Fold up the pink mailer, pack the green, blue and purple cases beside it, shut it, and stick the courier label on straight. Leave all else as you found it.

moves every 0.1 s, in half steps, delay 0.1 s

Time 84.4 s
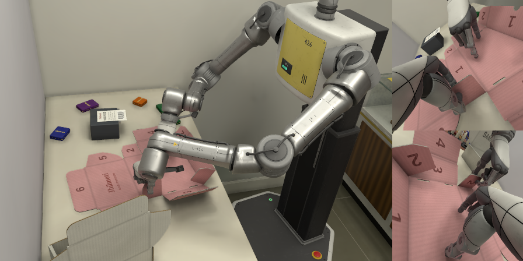C536 R490752552500600499469500405053t511503634i516599636m507547580r489543571e527718657 L475747509500600503537503407000t519457620i519440621m507453576r489456568e568683481

R516508512500528500500 Lt500494498i501506498m500499498r500499498
R513516509500518500500 Lt500493498i501507498m500500497r500499497
R507524504501510501500 L503500503t500492497i501508497m500500497r500499497
R501528501 Lt501490497i502509496m500499497
R501528501 Lt501489496i502509495
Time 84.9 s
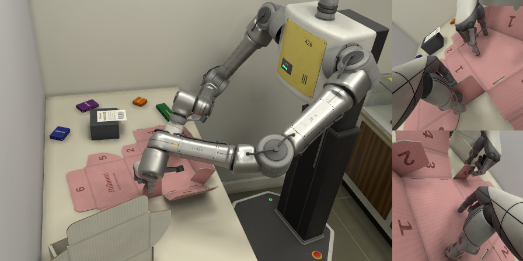C536 R493754555500600499450500414054t511503634i516598636m507547580r489543571e536725656 L475747509500600503537503407000t519457621i519441622m507453573r489455565e568683481

R502528504t500502500 Lt501488495i502510495
Lt501487495i501511494m500500501
Ri499502500 L500502503t501486495i502512494
Rt500503500 Lt501486494
Ri499503500 L503500503499500501500t502485493i503513492
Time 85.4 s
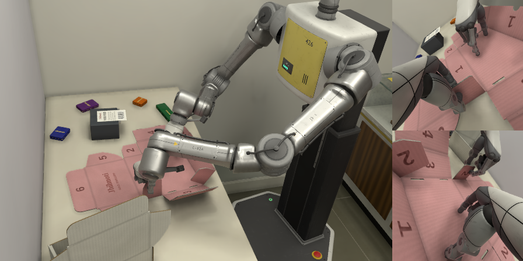C536 R493754554499600499449499414055t511501634i517597636m507547580r489543571e536725656 L476747509499600503537503407000t519457621i519442622m507452571r489455563e567683481

Rt501504500 L516490506489496501500t502484493i501515491e521496473
Rt501505500i499504499 L530480511479492503500t502484492
L542478519479490508500t502483492m500500499
L545480524485490511500t502482492i503516491
Rt501505501 L548488527489490512500t502481491i503517490r500500499
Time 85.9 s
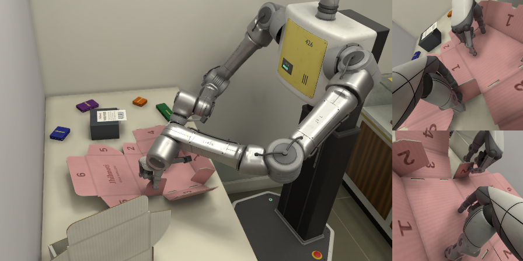C536 R493755555499600499450499414055t511502633i516598635m507547580r489543571e536725656 L480744510496599490542493409000t519456621i520442622m507452572r489455563e574683473

Ri499503500 L550496528492490512500t502480490i504518489
Rt501506501 L550504528497488513500t502480490i503519488m500500499
L550510525500490516500t503479489i504520487
Ri499504500 L547516523501492517500t503478489r500499499
L545522521503496518500t503478488i505521486
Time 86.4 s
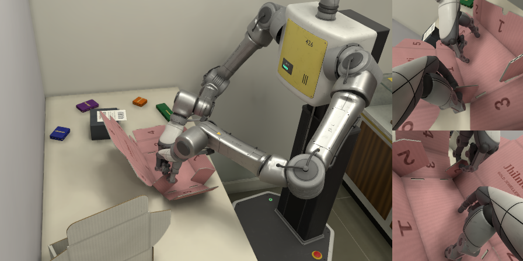C536 R493754555499600499450499414055t511502633i516598635m507547580r489543571e536725656 L491743516487598483551492415000t519456622i520442623m507452570r489455563e589689466

Rt501507501 L534524516504498514500t503477488i505522485m500500499
L522522511503500508500t503476487
Rt501507501 L512514508t503476487i505523484
Rt501507501i499504500 L506506505500500500500t503475486i505524483r500500499
Lt503474486m500499499
